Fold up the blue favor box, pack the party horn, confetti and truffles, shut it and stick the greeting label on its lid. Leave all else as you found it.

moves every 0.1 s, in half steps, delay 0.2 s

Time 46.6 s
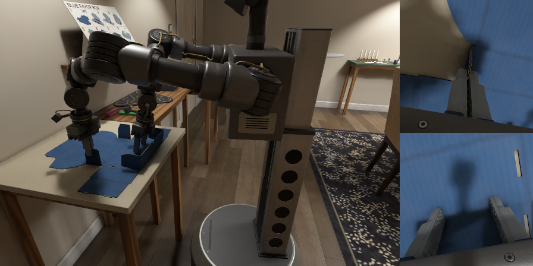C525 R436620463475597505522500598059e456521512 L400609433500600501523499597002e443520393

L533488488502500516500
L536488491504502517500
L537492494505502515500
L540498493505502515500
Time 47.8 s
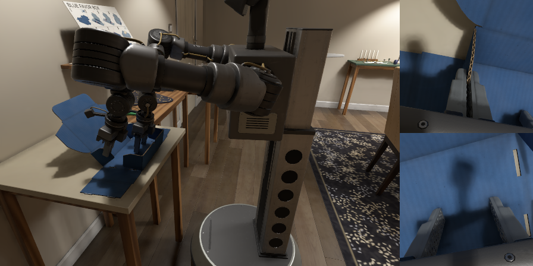C525 R437620463476597505521500598059e456521512 L417607428459591509521499598003e449517367

L524548495500502504500
L517544496
L507532499499502497500
hold
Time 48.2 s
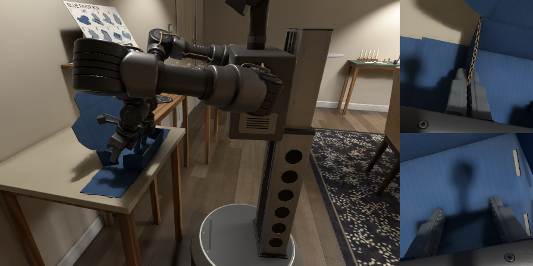C525 R437620463475597505521500598059e456522511 L423612427453587511522499598002e449522366

hold
hold
R499492508498500499496
R503458512500500500477
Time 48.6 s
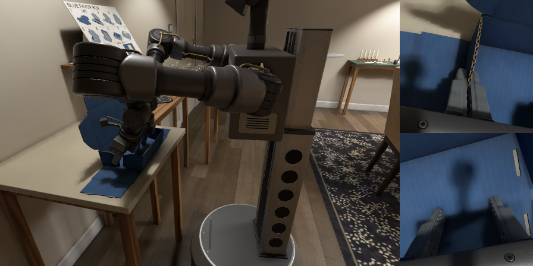C525 R437620463475597505521500598059e456521511 L424614427452587511523500597002e448523366

R509422521499498502500 L495514502
R519406532501498503462e520420541
R523418553501498503500e518428560 Le498500506
R523440575500498500483e518442577 L500512500
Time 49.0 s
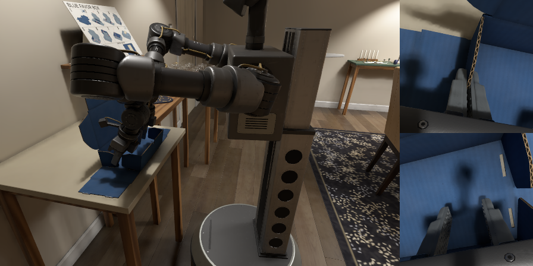C525 R438610466475597504520501598032e457515515 L423614427453587511523500597002e448523366

R518470597500500494500 L505520498498496495500
R515492608498500488494 L511528494499494493500
R511512609498500484500 L509528493499494493500
R510524606499500482500
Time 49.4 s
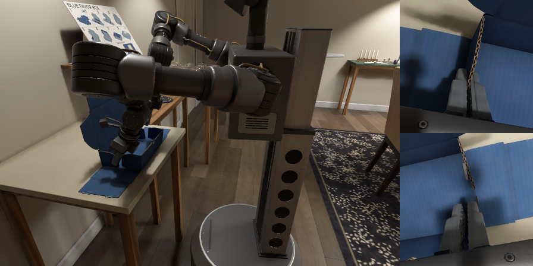C525 R442599482475597504519500598000e460504529 L423615427453587511522500598003e448523367

R508540601500500480500
R505554596501500481500
R504566593502502479500e508546573
R505566587502502479500
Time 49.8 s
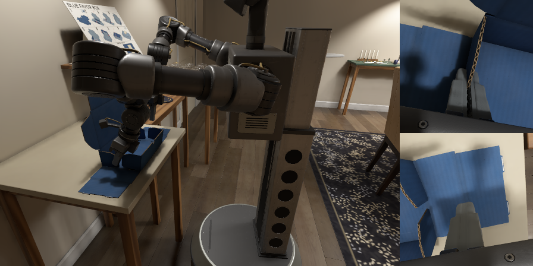C525 R444604503487599503519500598000e462508552 L423615427454588510520499598002e448523367

R503558571503500484500
R502548546502500490500
R499536523502500494500
R500528506
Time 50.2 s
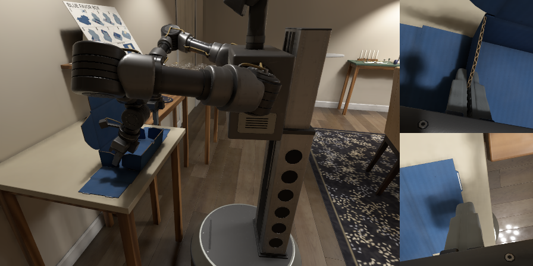C525 R445617519499600504519496598000e463517565 L423615427454588510520499598002e448523367

hold
R499506497
hold
hold
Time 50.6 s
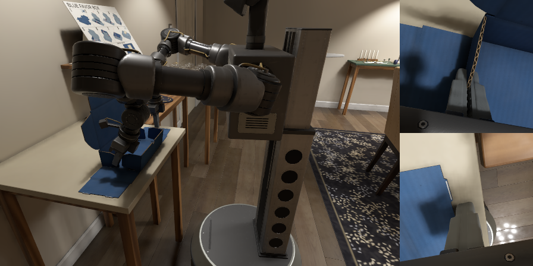C525 R445621521501600505519495598000e463521566 L423615427454588510520499598002e448523367

R499504493
R497504488500502500500
R496504483
R496504479
R496502483
R497498488496502500500
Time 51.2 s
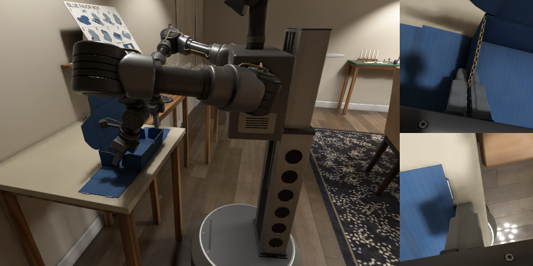C525 R445621520501600505520494598000e462521565 L423615427454588510520500598002e448523367

R496488490488502503500
R497478488476500505500
R495474485467500506500
R495476481462500508500
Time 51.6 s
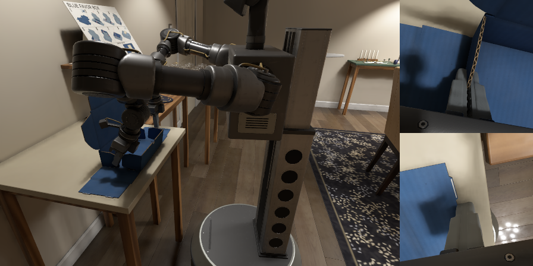C525 R445620519500600503521497598000e463521566 L424615427454588510520500598002e448523367

R494478478459500509500
R493478471459500509500e549520575
R490480468459500509500
R489482459462498508500
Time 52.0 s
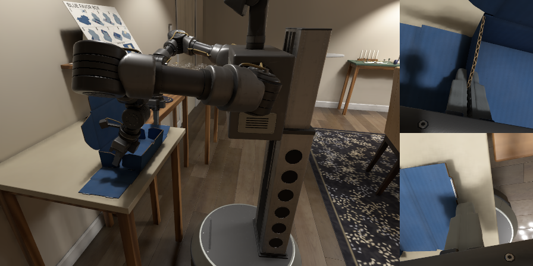C525 R445616517496598481520520596000e471523581 L424615426454588509519500598002e448523367

R486480446467500506500
R482480434474500504500 L502524501501504498500
R481484431483500504500
R484490439490500502500
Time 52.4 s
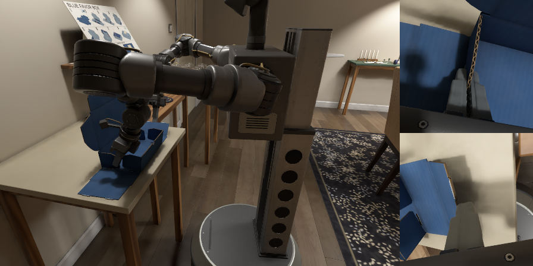C525 R444611512491590458518543588000e478528591 L424615426454589508518501598003e448523368

R488506456497500501500 L503524503
R491522466500500500500
R495534487510500498500
R498536504519500495500 L502524501
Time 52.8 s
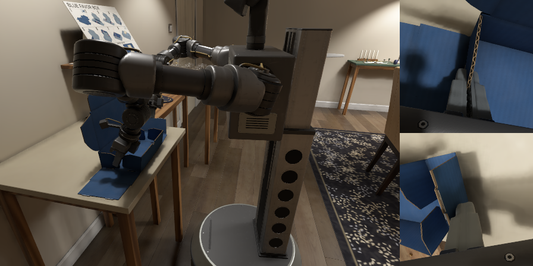C525 R442609501489587452518549585000e474530587 L424615426454589508518501598003e448523368

R500536511529500493500e464476446
R500530511536500491500
R499526508538500492500
R499524508538500492500
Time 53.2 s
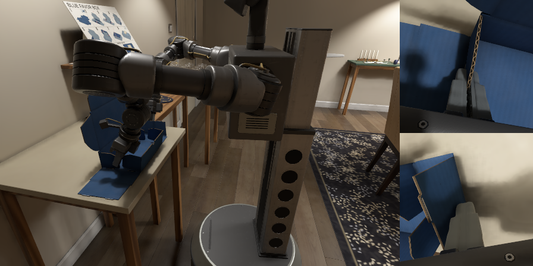C525 R442615501492592462519539590000e469529580 L424615426454589508518501598003e448523368

R498518506531500493500
R496510498524500495500
R495498496514500497500
R495486496
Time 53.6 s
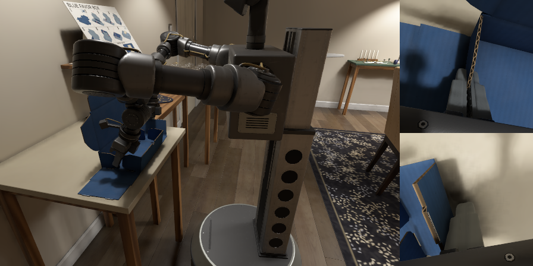C525 R442620502497599485520515597000e461524565 L424615425455589508518500598003e448522368

R496476494
R497474492
R495472487500502504500
R492470484501502513500
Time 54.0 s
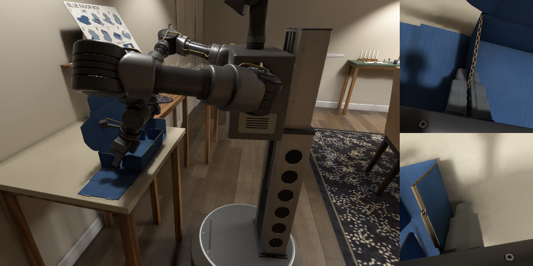C525 R442617501498600491520509598000e460521560 L424615425455589508518500598003e448522368

R491472479499502523500
R493476475498504532500
R492478473492504536500e504482495
R492480468485504535510e504490500
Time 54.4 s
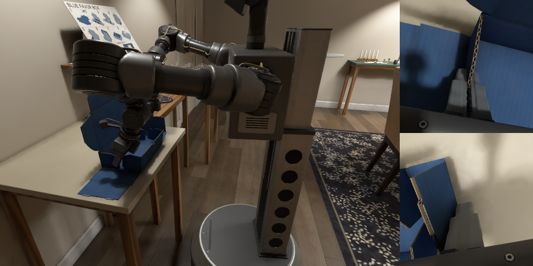C525 R441611498489599491520511597000e461517558 L424615425455589508518500598003e448522368

R491484470478504527500
R492486473469504522525
R494488478465504516500
R494490482464502513523
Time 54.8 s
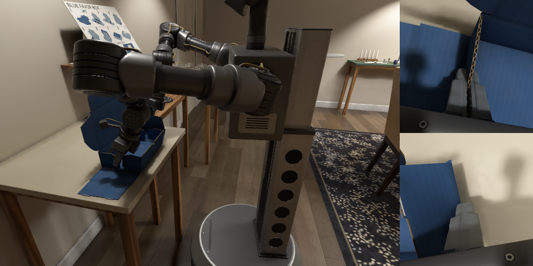C525 R440606494466593484520523595000e462514559 L424615426455589508518500598003e448523368

R495488481462502512500
R492484477462502512500
R490486468468502510500
R487492460475502509500
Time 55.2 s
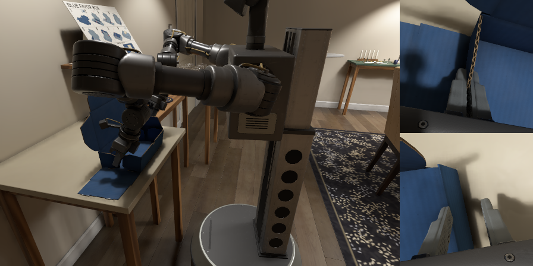C525 R439604490456583464518547586038e466523572 L424615426455589509518500598003e448523367

R486500451484504508500e487532486
R488506451490504509503e477516467
R492506466e483510473
R497506486499502502500
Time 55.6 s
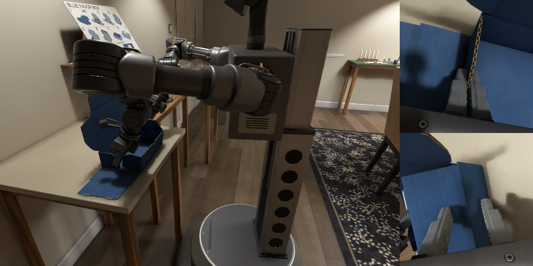C525 R438601483450572451516563576038e467532577 L424615426455589508518500598003e448523368

hold
R498504499
hold
hold
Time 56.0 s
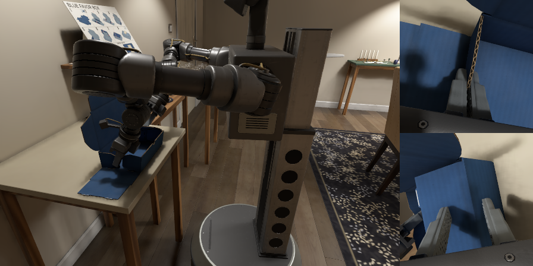C525 R437602479447569451515565575041e464533573 L424615426455589508518500598003e448523368

hold
R492508494515500500500
R487512490529502499500
R482512486537504500500
R481514488539506501500
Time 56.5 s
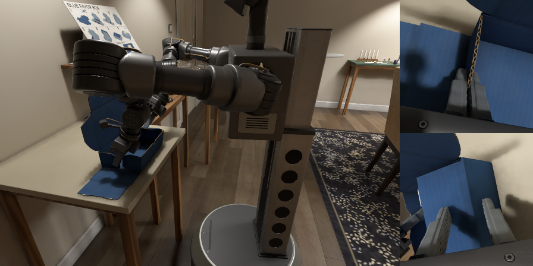C525 R437602479448572454515561578041e463531571 L424615426455589508518501598003e448523368

R482514492539506501500
R484516497539504501500
R483520499540504502500
R481524499540504502500
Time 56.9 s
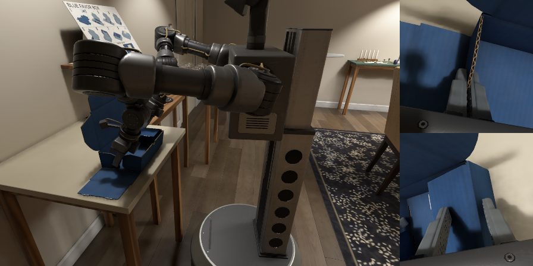C525 R435604477446580475518540590042e457519548 L424615426455589508518500598003e448523368

R483528499538504503500e500488387
R487530501536502502497e506490394
R488536502530502500497e506500409
R493538501525502497493
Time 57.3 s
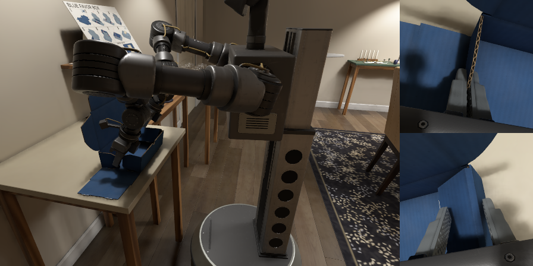C525 R432608477444583497519516597042e456513527 L424615426455589508518500598003e448523368

R495536502517500496500
R496538505508498497490
R498534514503500497490
R500530522502500496490
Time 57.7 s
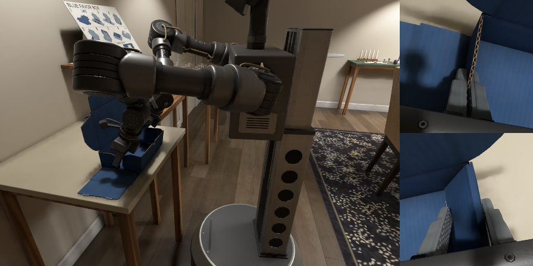C525 R432611477444582510520501598038e458513513 L424615426455589508518500598003e448523368

R500526520502500494490
R499524517502500494490
R500520515504500495490
R498518514504500495490 L503522503
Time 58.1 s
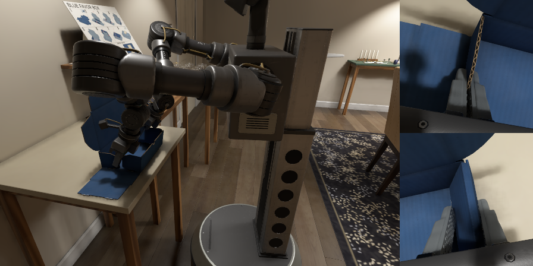C525 R432613478443582509519503598030e457515514 L424615425455589508519500598003e448523368

R498512514504500495490
R498506514504500495490
R497500512506500496490
R497496507503500497490
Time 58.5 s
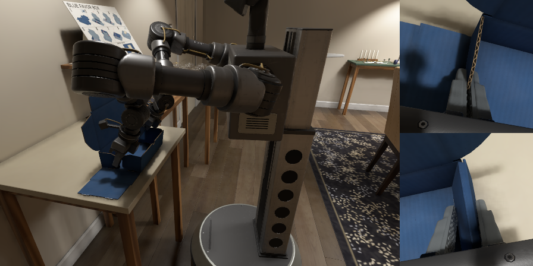C525 R432613479444582509519503598025e457515514 L424616426455589508519500598003e448523368

R497494503
hold
L501520498
hold
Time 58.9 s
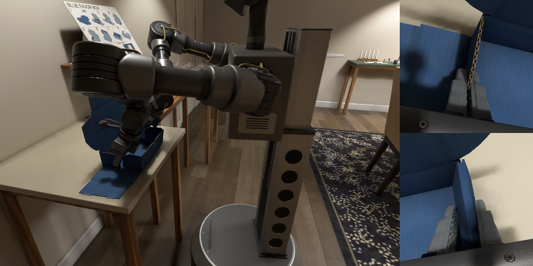C525 R432613480445583510519501598023e457514515 L424616426456589509519499598002e448523367

hold
R497500503502500501490
hold
R497498503
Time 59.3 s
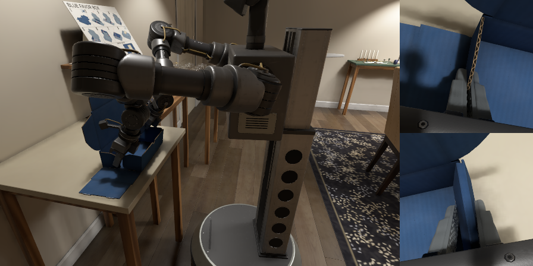C525 R432613480445583510519501598022e457514515 L424616426456589509519499598002e448523367

R497494501502500501490
hold
R496498498500500500491
R496500498500500500491
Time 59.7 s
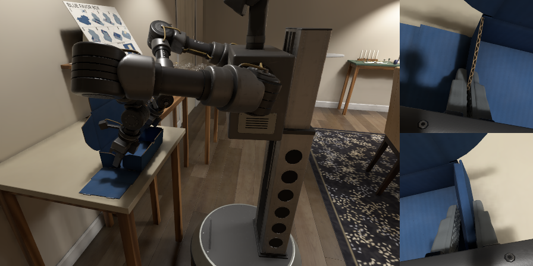C525 R432612480445583511520500598018e457514515 L424616426456589510519499598003e448523367

R496500498500498500492
hold
hold
hold
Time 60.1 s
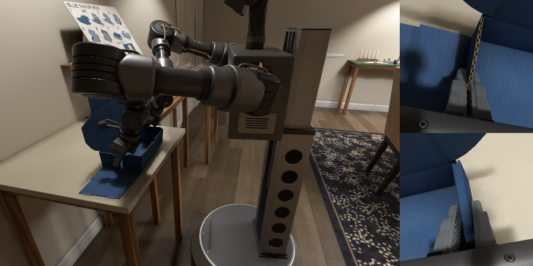C525 R432612480445583511519500598016e457513515 L424616426456589510519499598003e448523367

hold
hold
hold
R499496497
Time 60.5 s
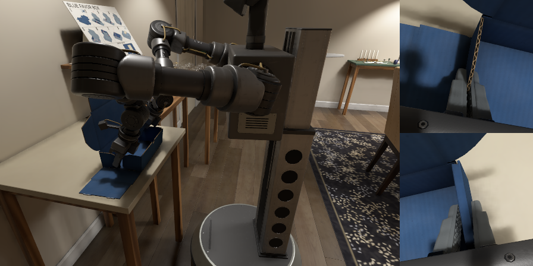C525 R432612480445583511519500598015e457513515 L424616426456589510519499598003e448523367

R499494497
R497494497499500502490
R498496495497500501494
R498498495497500501494
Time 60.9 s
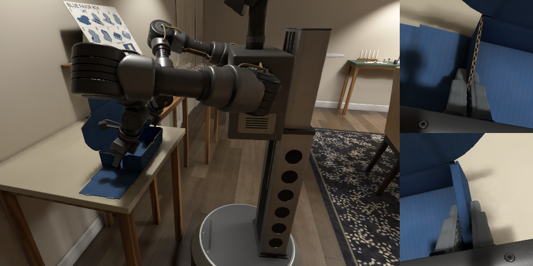C525 R432611481445583511519499598012e457513515 L424616426456589510519498598003e448523366

R499498493497500501495
R499498493497500501495
R499498493497498501495
R499498493496498500500
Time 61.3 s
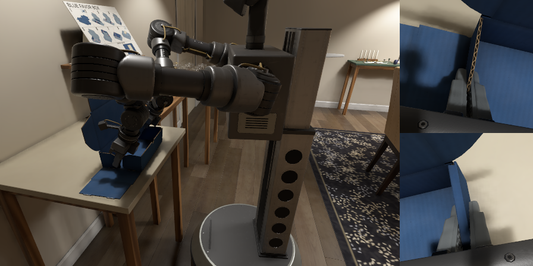C525 R432611481445583512520499598009e457513514 L424616426456589510519499598003e448523366

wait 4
R499504493495498502505
R499512493
R499520493
R499522491
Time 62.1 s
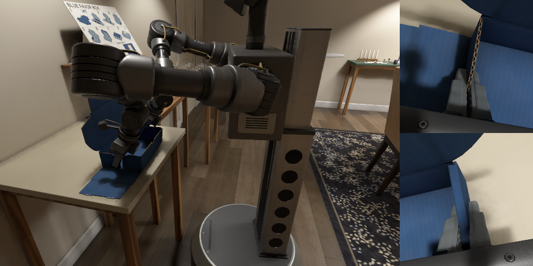C525 R432612481445583513520498598009e457513514 L424616426456589510519499598003e448523366

R499524491
R499530491499500497500
R499534491
R499538491
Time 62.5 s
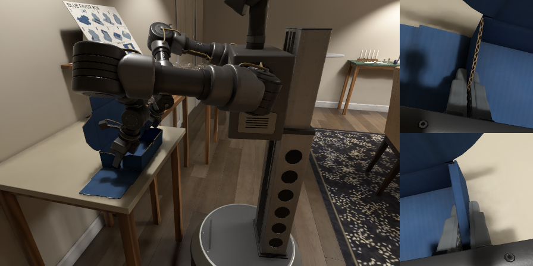C525 R432614481444582511519500598009e457516514 L424616426456589508519500598002e448523368

R497542492
R497546492
hold
R494540493
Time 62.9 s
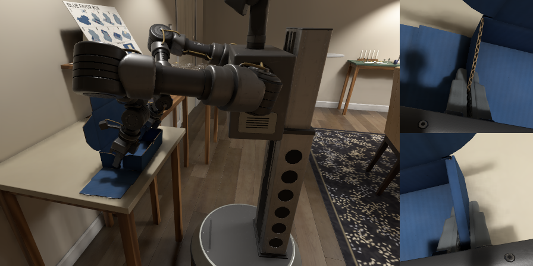C525 R432616481448585510519500598009e456517517 L424616426455589508519500598002e448523368

hold
hold
hold
L502516501502502501511
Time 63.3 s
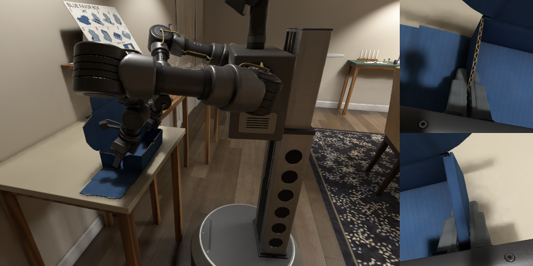C525 R433617481450586510519500598009e456518518 L424616426455589508518500598003e448523368

hold
hold
L502516501500504500500
R492534499503504514505
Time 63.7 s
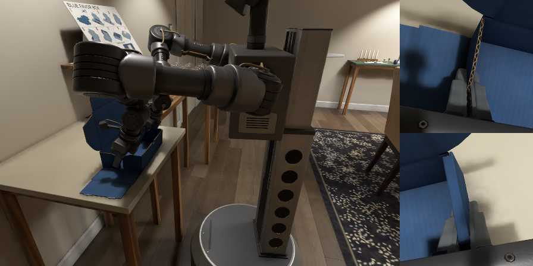C525 R433617481450586510519500598009e456518518 L424616426455589508518500598002e448523368

hold
hold
R492534499
hold
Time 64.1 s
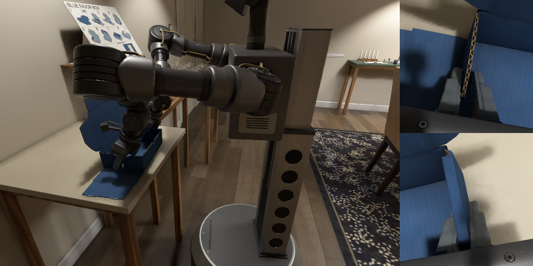C525 R433617480451587508517500599010e455518519 L425618426455589509520500598014e447525368

hold
hold
hold
hold
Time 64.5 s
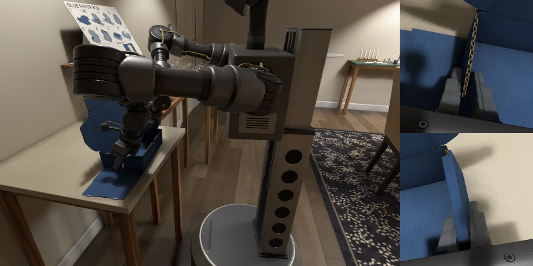C525 R433617480451587508517500599010e455518519 L425618426455589509520500598014e447525368

hold
hold
hold
hold
